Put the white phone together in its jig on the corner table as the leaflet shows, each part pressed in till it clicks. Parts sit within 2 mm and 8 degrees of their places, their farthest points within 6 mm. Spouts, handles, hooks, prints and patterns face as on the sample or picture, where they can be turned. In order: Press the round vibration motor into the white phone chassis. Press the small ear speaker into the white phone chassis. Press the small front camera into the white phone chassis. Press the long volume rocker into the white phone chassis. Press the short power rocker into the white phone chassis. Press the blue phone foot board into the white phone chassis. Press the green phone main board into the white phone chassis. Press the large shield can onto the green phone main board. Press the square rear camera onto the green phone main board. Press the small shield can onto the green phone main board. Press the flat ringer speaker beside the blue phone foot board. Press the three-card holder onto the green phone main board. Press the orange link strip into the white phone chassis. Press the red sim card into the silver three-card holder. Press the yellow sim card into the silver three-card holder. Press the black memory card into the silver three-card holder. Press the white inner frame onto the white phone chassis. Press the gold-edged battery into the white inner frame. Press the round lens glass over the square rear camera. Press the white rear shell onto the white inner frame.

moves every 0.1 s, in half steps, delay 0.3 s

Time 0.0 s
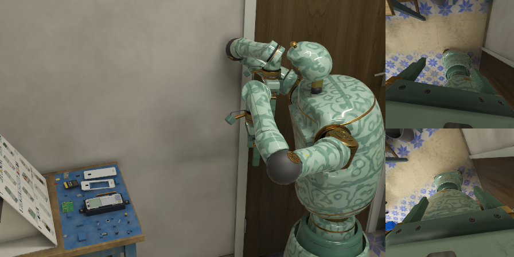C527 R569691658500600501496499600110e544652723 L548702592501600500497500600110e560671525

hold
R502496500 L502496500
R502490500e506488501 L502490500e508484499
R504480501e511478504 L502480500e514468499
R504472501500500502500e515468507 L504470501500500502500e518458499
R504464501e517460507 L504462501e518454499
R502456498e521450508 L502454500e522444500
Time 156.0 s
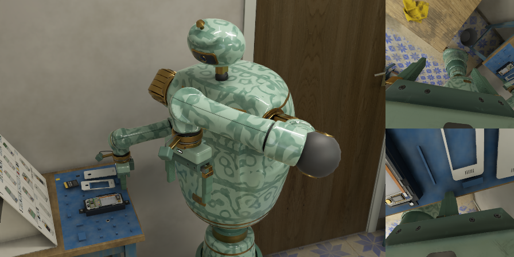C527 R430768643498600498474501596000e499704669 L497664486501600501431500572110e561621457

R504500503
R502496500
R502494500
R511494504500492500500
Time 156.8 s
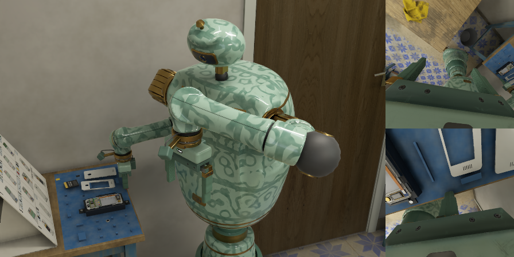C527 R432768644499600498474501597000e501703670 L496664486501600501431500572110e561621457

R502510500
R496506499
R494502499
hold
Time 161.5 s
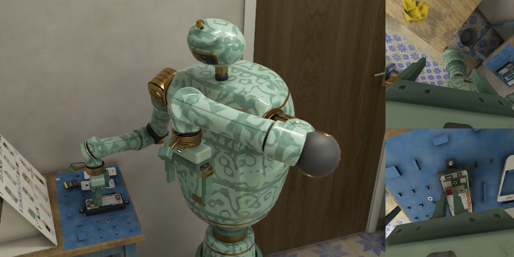C527 R413759608500600499467501595016e464714660 L497664486501600501431500572110e561621457

R500502500
R500512500
R500522500
R502528500
R502530500
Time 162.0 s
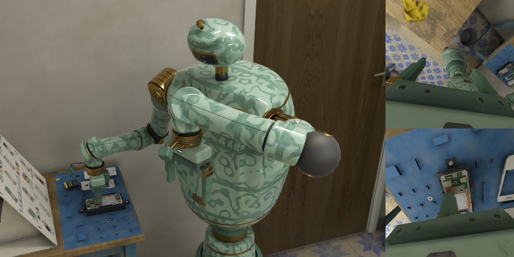C527 R413759608499600499467501594000e464714660 L496664486501600501431500572110e561621457

R502532500
R502530500
R502516500
R502504500
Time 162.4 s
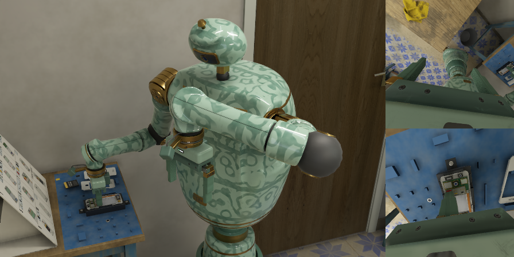C527 R413761608498600499467500594000e465715659 L497664486501600501431500572110e561621457

R502502500
hold
hold
hold
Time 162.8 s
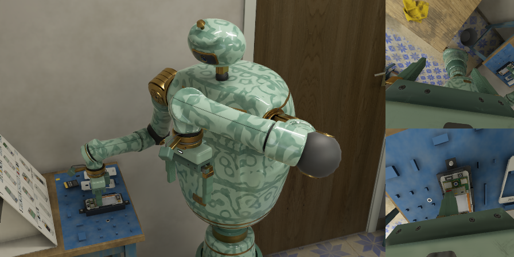C527 R413761608499600500467500594000e465715659 L497664486501600501431500572110e561622457

R495488505e498498502
R485476514e488492508
R461478536500498500500e479486513
R441488557500496500500e477484514
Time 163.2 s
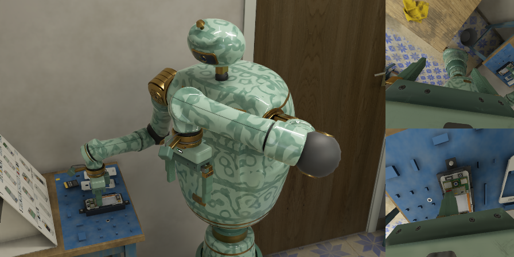C527 R413761608499600499467500594000e465715659 L497664486501600501431500572110e561621457

R427496568500494500500e474484512
R424498572500494500500e472486507
R424498572500494500500e469488503
R424498572502494500500e465488500
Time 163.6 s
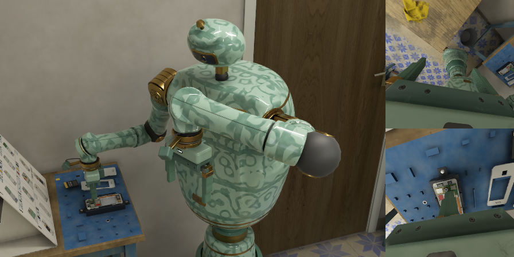C527 R406757615500600499466501594000e462712662 L497664486501600501431500572110e561622457

R424498572502494502500e462486497
R424500572502494502500e458484495
R422500573502494502500e453482492
R422500571502494502500e447478491
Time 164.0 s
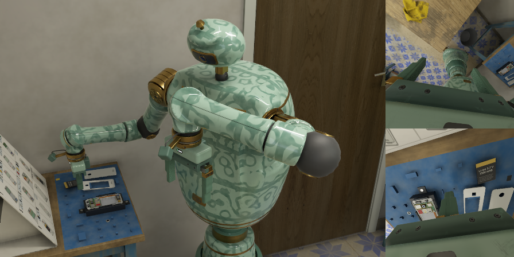C527 R389757630500600499462501592000e455709663 L497664486501600501431500572110e561622457

R424500572500494502500e443474488
R429502569e442472486
R439508560502496500500
R449514548
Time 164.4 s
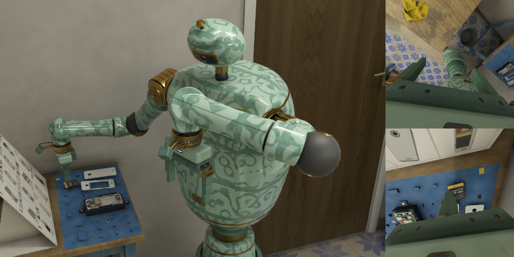C527 R373757645499600500458500591000e445705661 L496664486501600501431500572110e561621457

R466518531502498502500
R483518517502498502500
R495512507
hold
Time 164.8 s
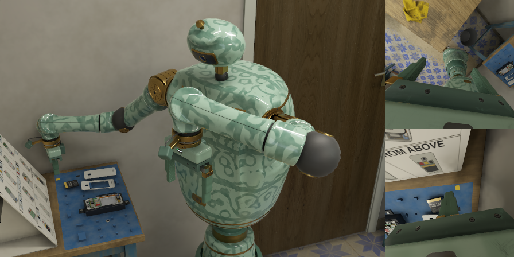C527 R360758658500600499456501590000e433699658 L496664486501600501431500572110e561622457

hold
hold
hold
hold
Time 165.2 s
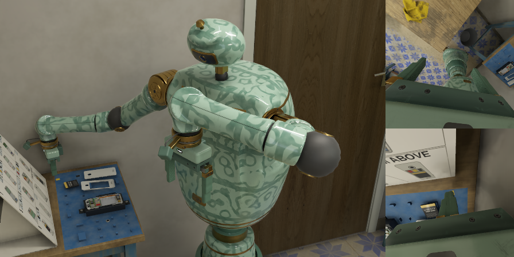C527 R357760660499600500455500589000e430698656 L496664486501600501431500572110e561621457

hold
R500514500
R500528500
R500532500
R502524500
R502516500
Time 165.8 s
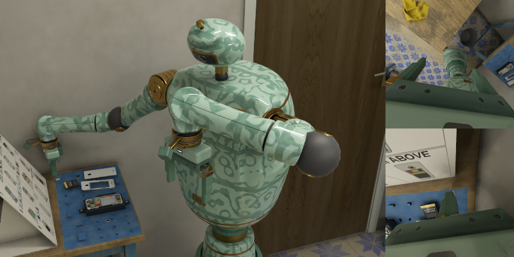C527 R357761660499600500455499589000e430698656 L496664486501600501431500572110e561621457

R500510500
R500508500
R500510498
R503510494
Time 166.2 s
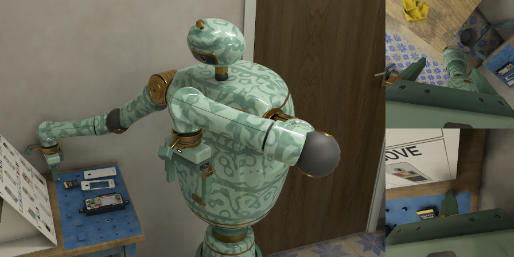C527 R357767660499600500455500589000e429699654 L496664486501600501431500572110e561621457

R506510487500498500500
R510510477
R512510470
R514510468
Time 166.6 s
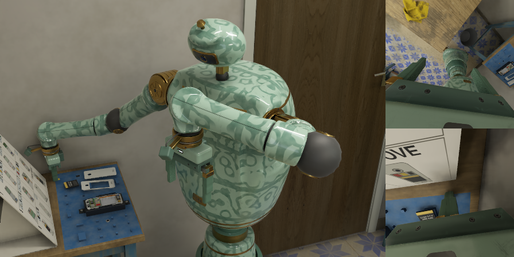C527 R357767660499600501455499589000e429699653 L497664486501600501431500572110e561621457

R514510466
R514510466
R514510466
R514510466
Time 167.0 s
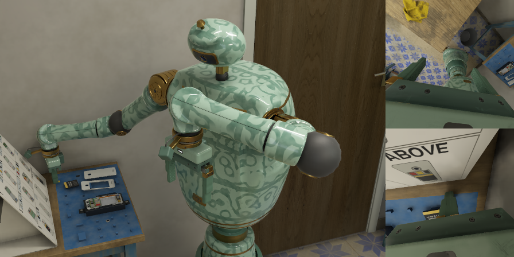C527 R359767655498600501454498589000e432701654 L497664486501600501431500572110e561622457

R515510464
R514510466
R514510466
R514510466
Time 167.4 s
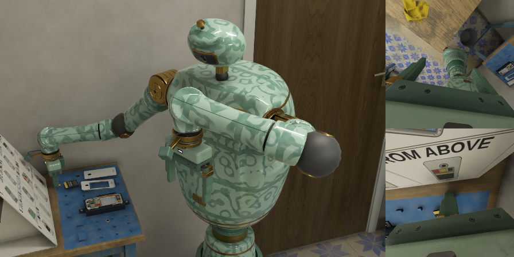C527 R361767648498600501454498589000e434704653 L497664486501600501431500572110e561621457

R514510466
R514510466
R515510464
R517510464
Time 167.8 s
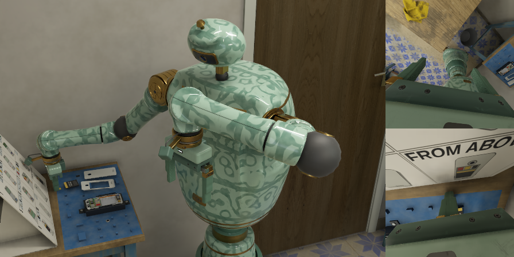C527 R363767642498600501454498589000e436706652 L497664486501600501431500572110e561621457

R514510466
R514510466
R514510466
R515510464
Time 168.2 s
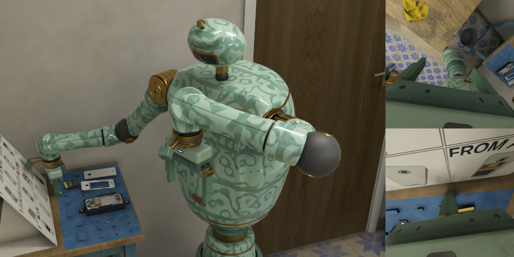C527 R366767635498600501454498589000e438708651 L497664486501600501431500572110e561621457

R516510466
R523510476
R531510487
R537510496e531516508
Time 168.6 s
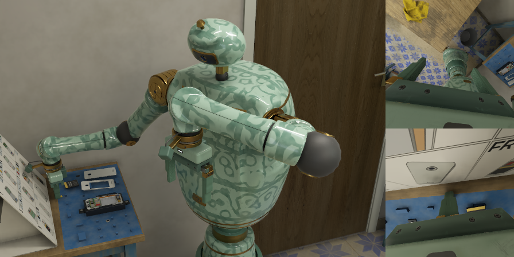C527 R368767629498600501454498589000e439710649 L497664486501600501431500572110e561621457

R538510503
R538510505
R537510507
R539510509
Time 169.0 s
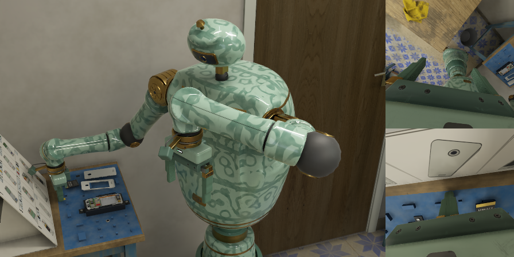C527 R373768625498600500454499589000e443712650 L497664486501600501431500572110e561622457

R539510509
R538510505
R535510498
R536510494
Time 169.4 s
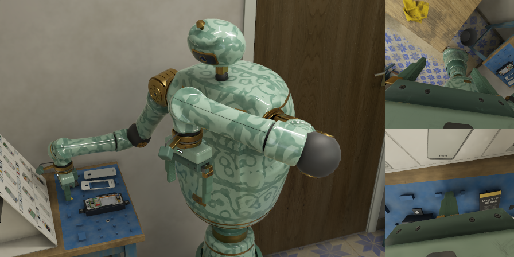C527 R380768626498600500454499589000e449713653 L497664486501600501431500572110e561622457

R537510496
R538510503
R537510511
R536510513
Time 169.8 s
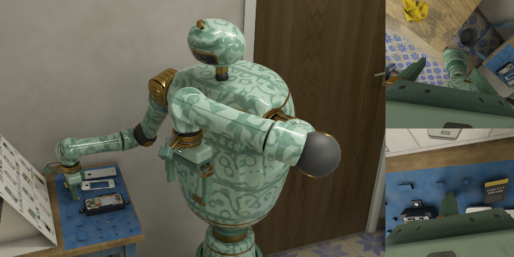C527 R386768626498600500454499589000e454714655 L497664486501600501431500572110e561622457

R536510513
R536510513
R534510514
R529510521e531502508
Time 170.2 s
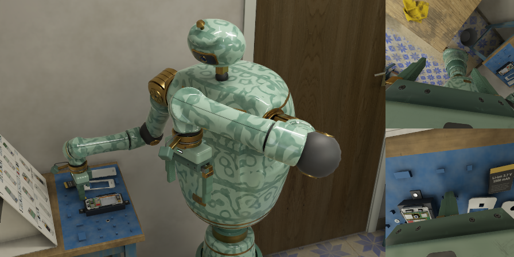C527 R393768627498600500454499589000e460714658 L497664486501600501431500572110e561622457

R523510529
R520510534
R520510534500502498500
R526510527
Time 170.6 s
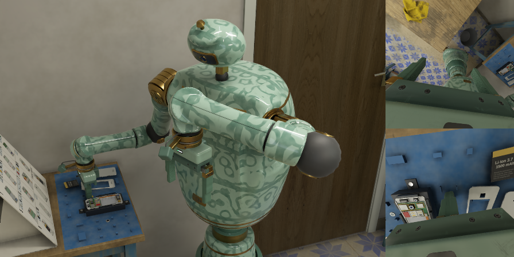C527 R399768629498600499454500589000e466714661 L497664486501600501431500572110e561622457

R531510520500504498500
R536512515500504498500
R536510513500506500500
R536510513
